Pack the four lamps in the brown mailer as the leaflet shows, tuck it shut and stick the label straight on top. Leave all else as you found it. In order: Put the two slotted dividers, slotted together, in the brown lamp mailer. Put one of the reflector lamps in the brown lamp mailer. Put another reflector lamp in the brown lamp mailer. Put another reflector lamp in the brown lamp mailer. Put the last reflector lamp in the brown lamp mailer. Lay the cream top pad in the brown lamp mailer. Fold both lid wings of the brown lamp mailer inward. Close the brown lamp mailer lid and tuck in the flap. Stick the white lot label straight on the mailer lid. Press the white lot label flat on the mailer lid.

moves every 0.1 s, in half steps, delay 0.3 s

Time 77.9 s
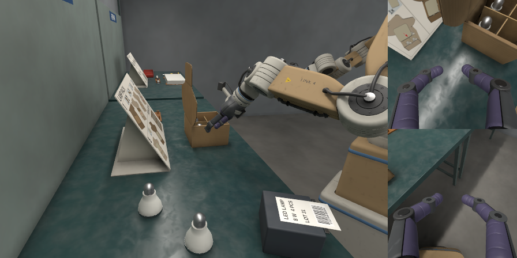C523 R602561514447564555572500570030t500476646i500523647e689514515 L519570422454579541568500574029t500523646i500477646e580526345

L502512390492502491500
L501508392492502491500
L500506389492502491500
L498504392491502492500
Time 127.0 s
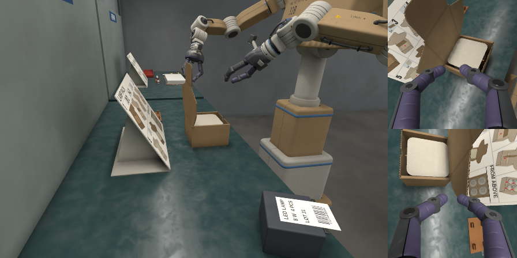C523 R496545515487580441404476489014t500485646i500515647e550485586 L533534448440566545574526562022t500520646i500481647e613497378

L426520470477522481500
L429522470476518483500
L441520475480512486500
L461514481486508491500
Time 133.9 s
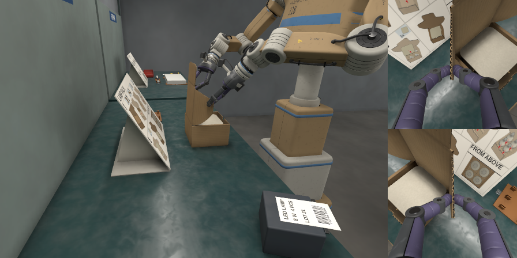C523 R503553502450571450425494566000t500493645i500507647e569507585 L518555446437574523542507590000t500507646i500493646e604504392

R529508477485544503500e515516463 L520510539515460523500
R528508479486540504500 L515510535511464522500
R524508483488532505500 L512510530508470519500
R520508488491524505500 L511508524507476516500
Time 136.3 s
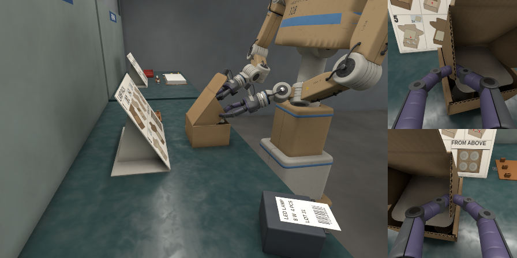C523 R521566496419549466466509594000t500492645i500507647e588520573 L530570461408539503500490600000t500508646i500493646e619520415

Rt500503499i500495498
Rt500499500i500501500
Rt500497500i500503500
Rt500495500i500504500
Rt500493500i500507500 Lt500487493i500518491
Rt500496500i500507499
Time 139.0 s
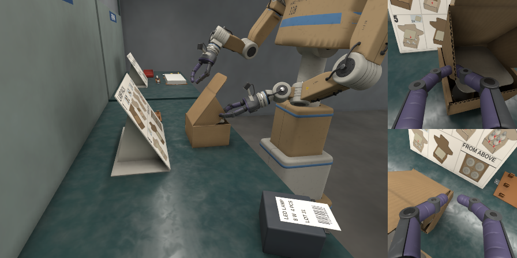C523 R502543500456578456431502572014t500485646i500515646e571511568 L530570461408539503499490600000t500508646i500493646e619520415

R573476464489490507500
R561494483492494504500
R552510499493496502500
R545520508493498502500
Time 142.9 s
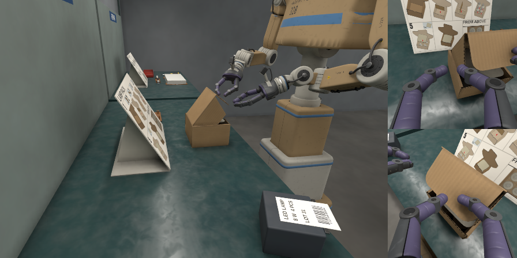C523 R533555486456555430416500554015t500485646i500516647e602522578 L541553452411545506503491600014t500515646i500485647e623516398

L491470536494520485500e488494495
Ri500504501 L490472538494520485500e518524528
L482482534495522488500e542552575
Ri500503501 L471500523492524488500e546560618
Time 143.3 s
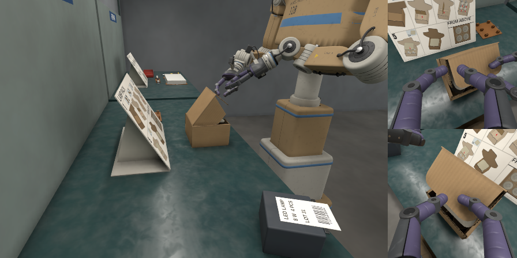C523 R532555486456555429415500553015t500485646i500516647e603522578 L534541461421559517517495598014t500515646i500485647e611510395

L466518516491524485500e522544634
Ri500502501 L459526513493524486500e484516608
Ri500502500 L440536500495522493500
L430542487497520497500
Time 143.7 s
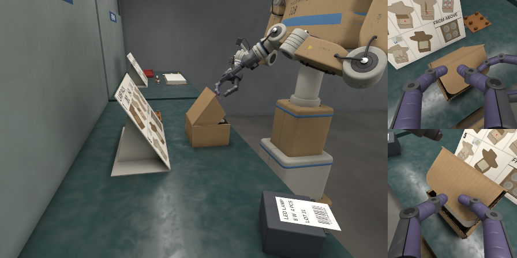C523 R532555486456555430416500554016t500485646i500517647e603523578 L529537468429566525532498595014t500515646i500485647e616518408

Ri500502500 L437536479498514499500
Ri500502501 L457524483
L482508490499502502500
hold
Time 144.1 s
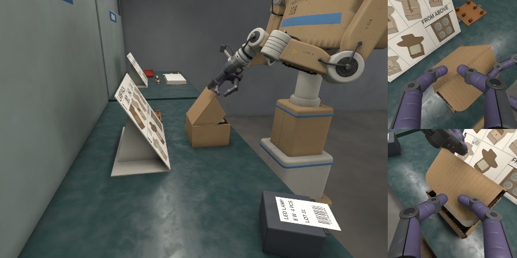C523 R532555487456555430416500554015t500485646i500516647e602522578 L518545469438572532546500589014t500515646i500485647e610518421

Ri500501501
hold
hold
hold
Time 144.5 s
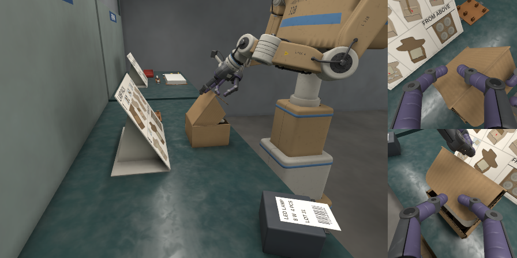C523 R532555487456555430416500554015t500485646i500516647e603522578 L512549467440572534549500587014t500515646i500485647e606516420

Ri500500501 L498498499
L498500499
hold
Ri500501500
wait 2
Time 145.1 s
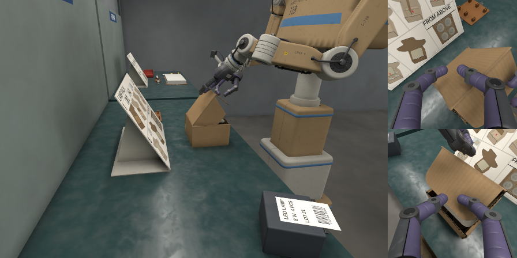C523 R532555487456555430416500554014t500485646i500515647e603522578 L511549467439572534549500587014t500515646i500485647e605516420

R508490506 L491492498
R513480519 L475486495
R518474528 L475488495
R522472531 L490494500500502500500
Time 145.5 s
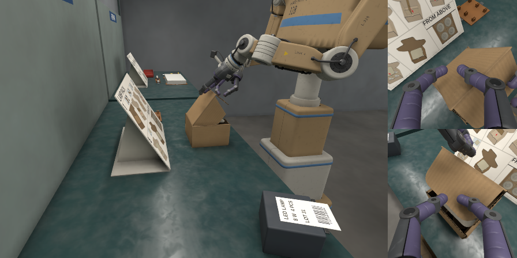C523 R532555487456555430416500554014t500485646i500515647e603522578 L511549467439572534549500587014t500515646i500485647e605516420

R526474537
R528476541499500502500i500501500
R524502530493500505500
R514534514489500507500
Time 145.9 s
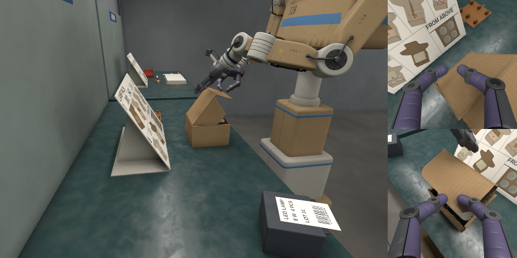C523 R536551492456555430416500554014t500485646i500515647e605522583 L507548466440572534550500587014t500515646i500485647e601514421

R507556504488500508500i500499500
R503560497488502508500 L501496498
R504560495488502508500
R505554494488500508500
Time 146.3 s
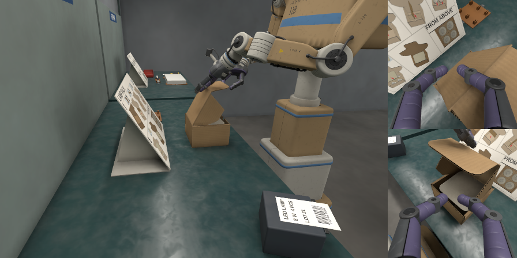C523 R540552498454551428416500554015t500485646i500516647e612520590 L507547466440572535550500587014t500515646i500485647e601514421

R503538497
R501514498
hold
hold
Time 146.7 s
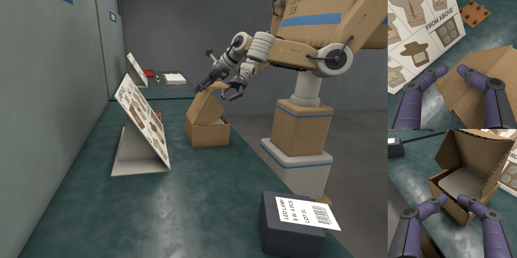C523 R540564497451542424416500554014t500485646i500515647e616521587 L507547466440572534550500587014t500515646i500485647e601514421

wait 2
R501498498
R498498499
R498498499
hold
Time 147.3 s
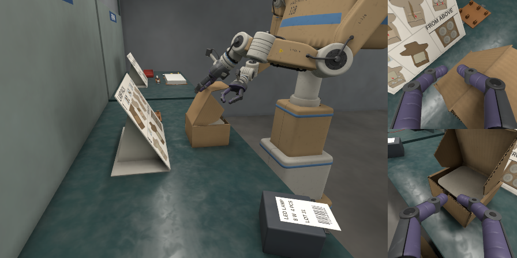C523 R540566497451541423416500554014t500485646i500515647e616521586 L507547466440572534550500587014t500515646i500485647e601514421

hold
R494508479
R483520460
R478524451
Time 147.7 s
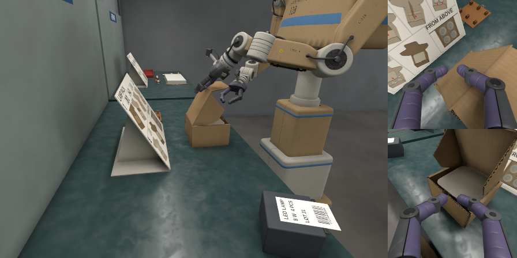C523 R540567497451541423416500554014t500485646i500515647e615521586 L507547466440572534550500587014t500515646i500485647e601514421

R478524451500500500500
R478522454
R476520457501500498500
R472518464505500497500
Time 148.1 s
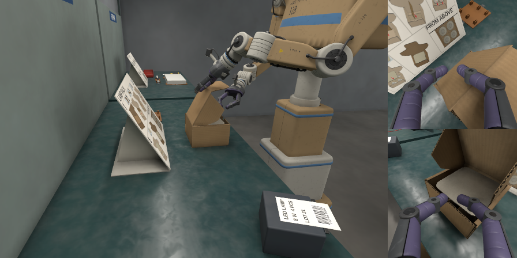C523 R536571489451541423416500554014t500485646i500515647e611523579 L507547466440572534550500587014t500515646i500485647e601514421

R470514473508500496500
R469512475508500496500
R472512477507500495500
R483510486
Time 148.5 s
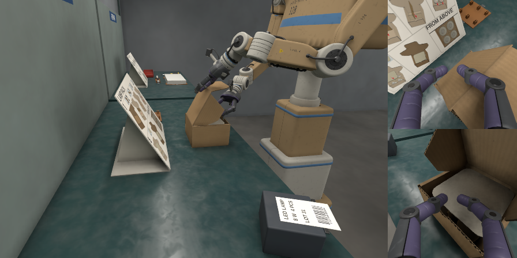C523 R529576480451543424416500554014t500485646i500515647e603523569 L507547466440572534550500587014t500515646i500485647e601514421

R497508497
R503506503
R502502501
R501498498502502501500
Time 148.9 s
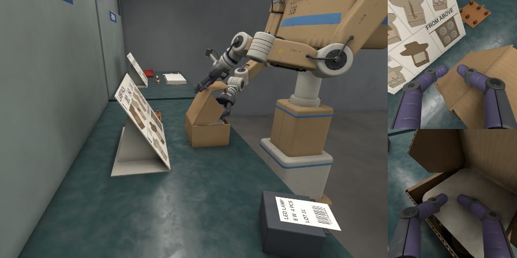C523 R524579476453547425416500554014t500485646i500515647e596522563 L507547466440572535550500587014t500515646i500485647e601514421

R501498496502504501500
R501498493500506500500
R502498491
R501498493500506500500
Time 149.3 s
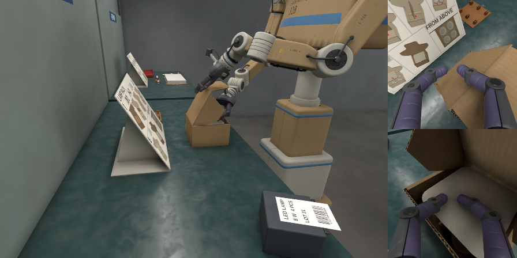C523 R524580476452547426416500555014t500485646i500515647e596522562 L507547466440572534550500587014t500515646i500485647e601514421

R501498493
R501498496500504500500t500499500
hold
R501498498
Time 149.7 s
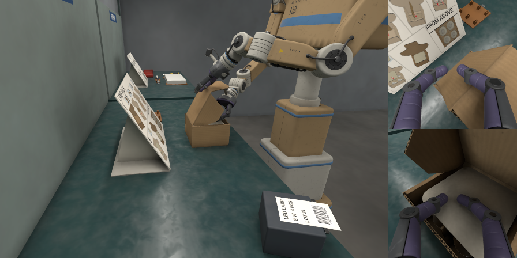C523 R524580474449547428418500558013t500485646i500515647e597522560 L507547466440572535550500587014t500515646i500485647e601514421

R501496498
R501494498
R503492503
R510484510497494503500
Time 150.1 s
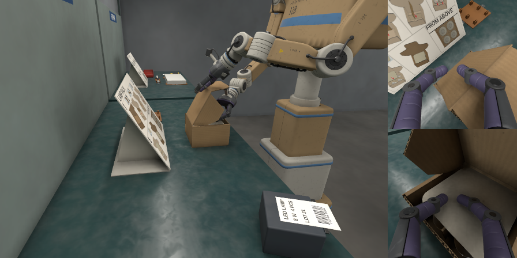C523 R524580474448547428419500559014t500485646i500515647e598522559 L507547466440572535550500587014t500515646i500485647e601514421

R518480520495488503500e497502539
R527478530492490504500e509504549
R538480539e531506551
R543476543495500503500e542504550
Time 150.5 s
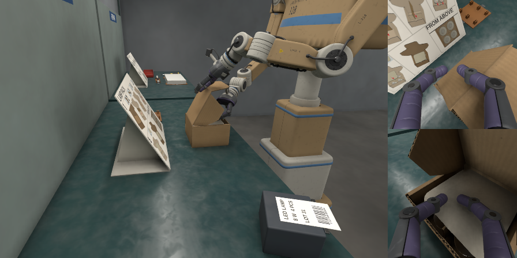C523 R525578475450545427417500556014t500484646i500515647e598522560 L507547466440572535550500587014t500515646i500485647e601514421

R543472543
R537468546499500502500
R532466549501502498500
R527464546503502500500
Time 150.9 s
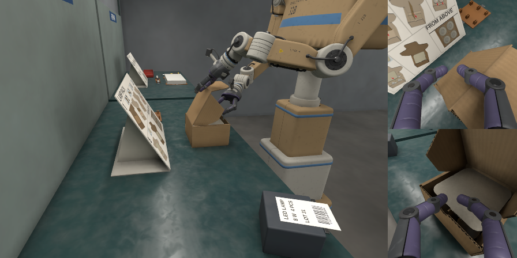C523 R532573483451542424416500554014t500484646i500515647e604524571 L507547466440572535550500587014t500515646i500485647e601514421

R525468539503502500500
R515480523
R505492507
hold
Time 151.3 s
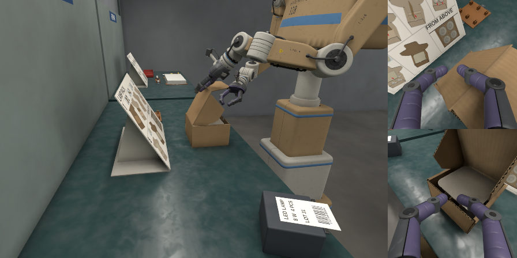C523 R539567493450543425416500555014t500484646i500515647e613522582 L507547466440572535550500587014t500515646i500485647e601514421

hold
R507472501501500498500 L491482495
R514442501505500497500 L484472492
R516418500509500495500 L496490499500502500500
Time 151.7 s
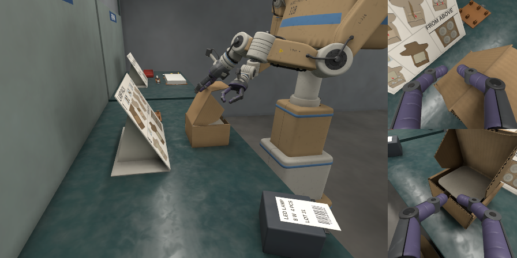C523 R540565495450544425417500555014t500484646i500515647e615521585 L507547466440572535550500587014t500515646i500485647e601514421

R512402495512500492500 L511514506
R500396484514500489500 L513516506
R483402473517498488500
R454428465517498488500
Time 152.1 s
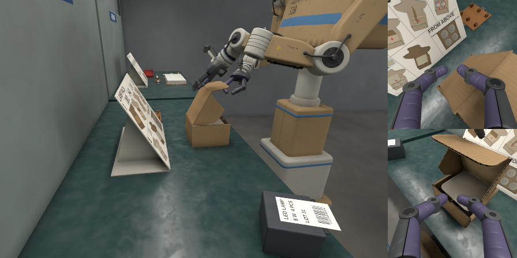C523 R542553495452549427417500555014t500484646i500515647e617521587 L505545466440572535551500586014t500515646i500485647e599513421

R431458461518500491500
R430484466514500493500 L503498500
R446500474508500494500
R475504487
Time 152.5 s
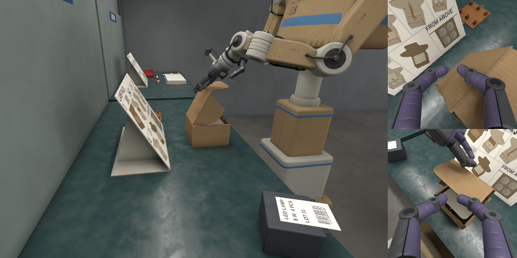C523 R536536489456560434417500555014t500484646i500515647e598521581 L506547466440572535550500586014t500515646i500485647e600513421

hold
hold
hold
R507516501 L509502502
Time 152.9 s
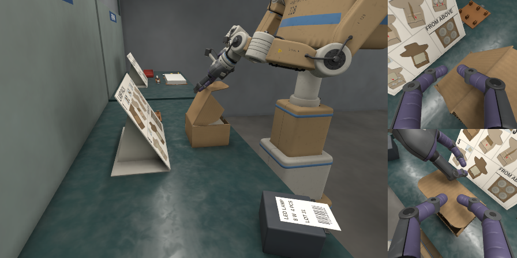C523 R526536485458565437417500555014t500484646i500515647e582518572 L506547466440572535551500586014t500515646i500485647e601514421

R512532502499500502500 L517506504
R512524502 L517504504
R509508502
R509512502497500503500 L504500501
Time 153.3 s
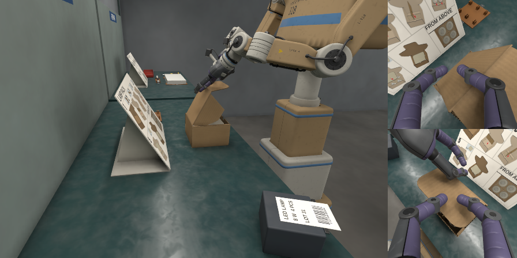C523 R527538485458565437417501555014t500484646i500515647e583518572 L507548466440572535551500586014t500515646i500485647e601514421

R513524503495500503500 L507500501
R515528504495500503500e525506526 L510500500t500501500
R515526504496500505500 L512500502
R513526503495500503500 L509500502
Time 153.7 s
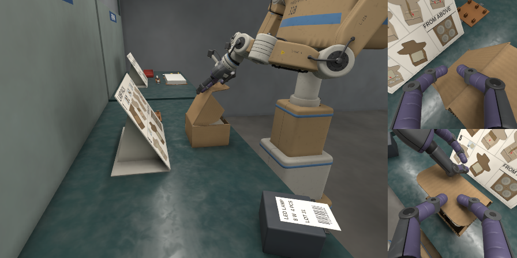C523 R528542485457564436417500555014t500484646i500515647e588519575 L509548467440572535551500586014t500515646i500485647e603515421

R510526503495500503500 L509500502
R507524501493500505500 L509500502e501498493
R507524501495500503500i500501500 L509502502
R504526501495500503500 L510502500
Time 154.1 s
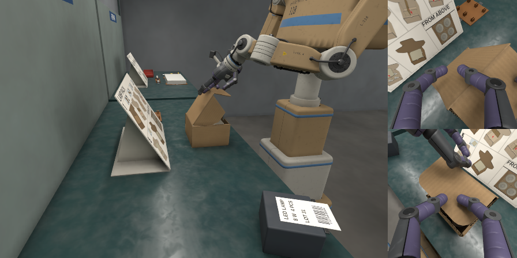C523 R531549486456560433417500555014t500484646i500515647e593521579 L510549467440572535550500586014t500516646i500485647e605516421

R503524503495500503500 L510500500
R502514501
R503504500499502502500
Ri500503501
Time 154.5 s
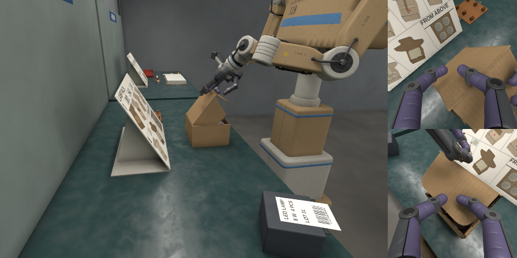C523 R532554486455556431416500555013t500484646i500514646e597521581 L512550467440572535550500586015t500516646i500485647e606516420

L502498501
hold
L503498500
R503502500i500504501 L506500499
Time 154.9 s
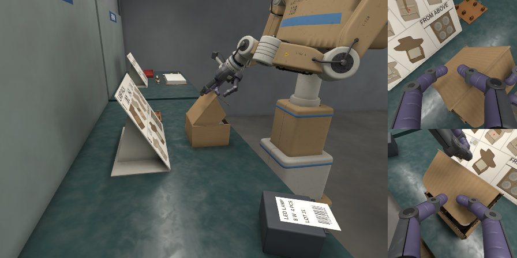C523 R532555486454555431417500555013t500484646i500514646e599521581 L512550467440572535550500586015t500516646i500485647e606516420

R504506501 L510502500
R504510501 L509500502
R504512501499500502500 L509500502
R504510501i500503501 L509502502
R504510501 L510502503
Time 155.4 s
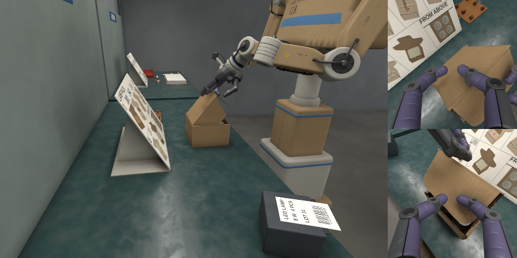C523 R532556486454555431417500555014t500484646i500515646e599521581 L513551468440572535551500586015t500516646i500485647e607516419

R506510502499498502500 L510502503
R506510502 L510502500
R504510501 L510502500
R503510500 L509502502
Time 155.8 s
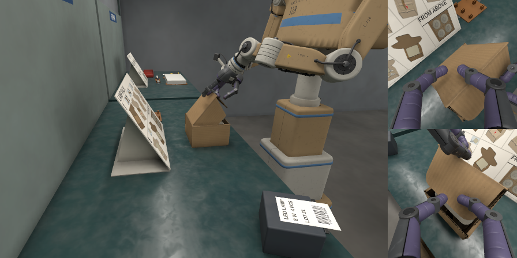C523 R532559486453554430417500555015t500484646i500515646e601522581 L515551468440572535551500586015t500516646i500485647e608517419

R504510501497500500500i500502502 L509502502
R504510501 L510502500
R503508500 L510504500
R503510500 L509504502t500499500
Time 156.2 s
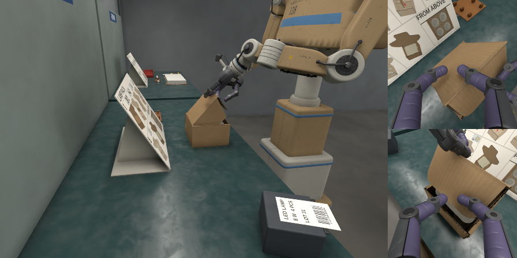C523 R533561487454554430416499555015t500484646i500515646e601522581 L516552468440572535551500586014t500516646i500485647e610518419

R503510500 L509504502
R504510498i500502500 L507504501
R504508498 L507504501
R503510500 L510504500t500501500
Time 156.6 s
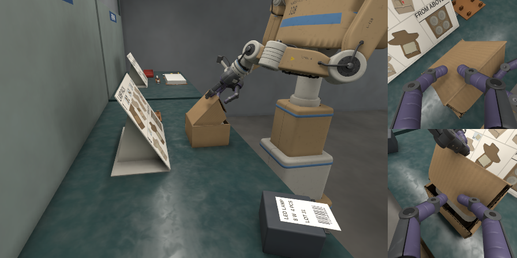C523 R534564487453553429416500555015t500484646i500515647e602522581 L518553469440572535551500586014t500516646i500485647e611518419

R501510498 L512502502
R501510498 L509502502
R503508500 L509502502
R503510500 L509504502
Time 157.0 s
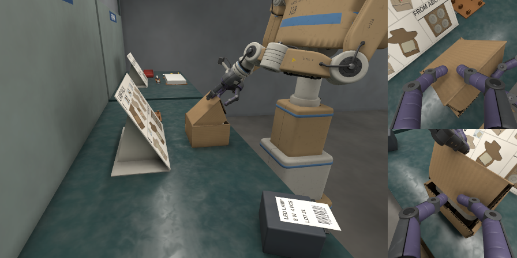C523 R534566487454553429416500555014t500484646i500515647e602522581 L519555469440572535551500586013t500515646i500485647e613519418

R503510500 L509504502
R503510500 L509504502t500501501
R504510501 L509504502
R504510501 L509506502
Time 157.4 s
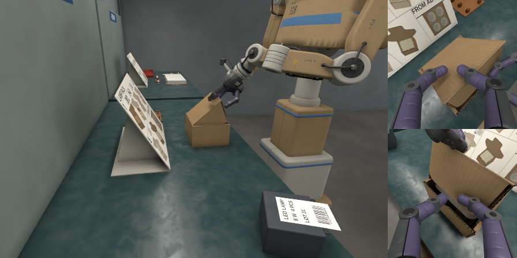C523 R534568487453553429416500555015t500484646i500515647e603522580 L521556469440572535551500586014t500515646i500485647e614519418

R504510501i500502500 L509506502
R503510500 L509504502
R503508500 L509504502t500501500
R504508501 L509506502
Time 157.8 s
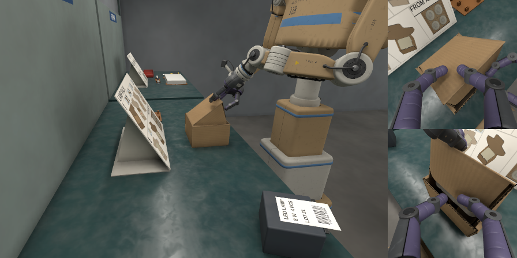C523 R535571487453553429416500555015t500484646i500515647e603522579 L522557469440572535551500586014t500515646i500485647e615520418

R504508501 L509506502
R506506502 L507504501
R507504501 L507504501
R507504501i500503501 L507504501
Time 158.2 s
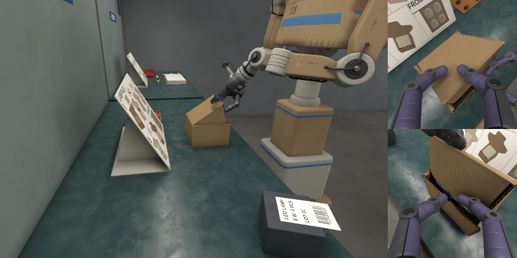C523 R535573487453553429416500555014t500484646i500515646e603522579 L523559470440572535551500586014t500515646i500485647e617520417

R506502499 L507504501
R504500501 L506502499502500501500
R504500501 L506502499
R507500501 L507502501500500503500
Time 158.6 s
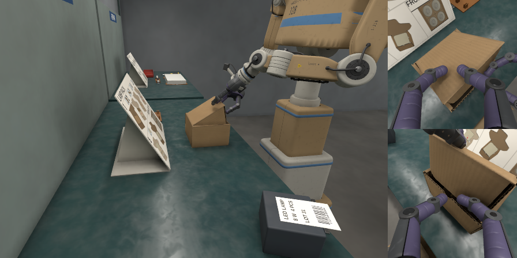C523 R536575487453553429416500555014t500484646i500515646e604522579 L524560470440572535550500586014t500515646i500485647e618520417

R509498502 L507504501
R512496502 L507504501500500503500
R513496503i500501500 L507506501502500504500t500502500
R516496503i500499500 L507506501
